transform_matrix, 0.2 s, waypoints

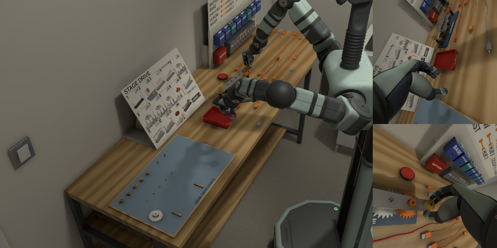R 408 -504 101, -1 1 -100, 42 -91 -1, 28, tips 13 19 104, 20 60 105, 5 60 105, -8 34 55. L 495 -21 137, 0 0 -100, -46 89 0, 36, tips 13 -15 104, 20 -63 105, 6 -64 105, -9 -34 56. Base. Camera 450 1387 1203, 13 -78 -62, -99 -11 -7
right matrix: 0.908 0.420 -0.009 0.408 0.420 -0.908 0.008 -0.504 -0.004 -0.011 -1.000 0.101; gripper: 0.028; thumb: 0.013 0.019 0.104; index: 0.020 0.060 0.105; middle: 0.005 0.060 0.105; ring: -0.008 0.034 0.055
left matrix: -0.890 -0.457 0.001 0.495 -0.457 0.890 0.002 -0.021 -0.002 0.002 -1.000 0.137; gripper: 0.036; thumb: 0.013 -0.015 0.104; index: 0.020 -0.063 0.105; middle: 0.006 -0.064 0.105; ring: -0.009 -0.034 0.056
base: 0.000 0.000 0.000

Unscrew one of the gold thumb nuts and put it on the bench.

right matrix: 0.911 -0.413 -0.005 0.410 -0.413 -0.911 0.006 -0.504 -0.007 -0.004 -1.000 0.101; gripper: 0.027; index: 0.020 0.059 0.105; middle: 0.005 0.059 0.105
left matrix: -0.885 -0.465 -0.002 0.495 -0.465 0.885 0.002 -0.021 0.001 0.003 -1.000 0.137; index: 0.020 -0.064 0.105; middle: 0.006 -0.063 0.105; ring: -0.009 -0.034 0.055
